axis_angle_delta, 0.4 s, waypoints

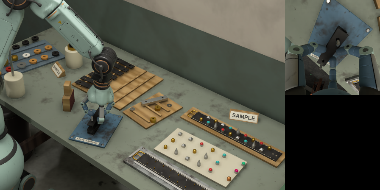R 228 -282 52, -5 11 -99, 35 -93 -12, 24, tips 0 -25 133, 14 10 131, -15 10 131. Base. Camera -756 -1236 1133, 65 49 -58, 62 -78 2

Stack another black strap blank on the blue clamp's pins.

position: 0.0 0.0 -1.7; rotation: -0.57 -0.82 -0.03 0.1; gripper: 4.2; thumb: 0.0 -0.4 0.0; index: 1.1 0.4 0.1; middle: -1.0 0.4 0.1
base: 0.0 0.0 0.0
